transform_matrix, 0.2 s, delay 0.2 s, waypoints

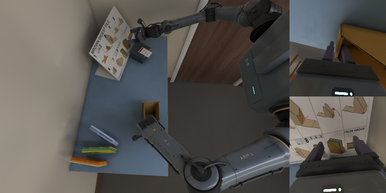R 657 -475 954, 84 -20 -50, -23 -97 0, 94. L 458 210 884, -21 -3 -98, 14 -99 0, 26. Base. Camera 529 342 1828, 0 -38 -93, -100 -5 2
right matrix: 0.488 -0.229 0.842 0.657 -0.116 -0.973 -0.198 -0.475 0.865 -0.001 -0.502 0.954; gripper: 0.094
left matrix: 0.969 0.135 -0.209 0.458 0.133 -0.991 -0.026 0.210 -0.211 -0.002 -0.978 0.884; gripper: 0.026
base: 0.000 0.000 0.000

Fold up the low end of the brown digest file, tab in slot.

right matrix: 0.484 -0.225 0.846 0.667 -0.110 -0.974 -0.196 -0.478 0.868 0.001 -0.496 0.948
left matrix: 0.968 0.143 -0.206 0.458 0.139 -0.990 -0.033 0.210 -0.209 0.003 -0.978 0.898
